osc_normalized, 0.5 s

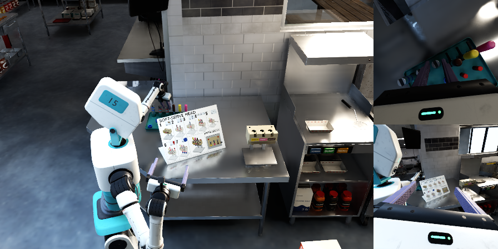R 275 -287 442, 43 90 -7, 87 -43 -23, 128. L 480 781 87, 26 31 -91, 77 -64 0, 40. Base. Camera 72 -1355 1397, 21 80 -56, 96 -28 -4

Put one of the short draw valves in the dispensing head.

[0.000, 0.000, 0.000, 0.000, 0.000, 0.000, -1.00, 0.001, 0.000, 0.057, 0.000, 0.000, 0.000, 1.00, 0.000, 0.000, 0.000]
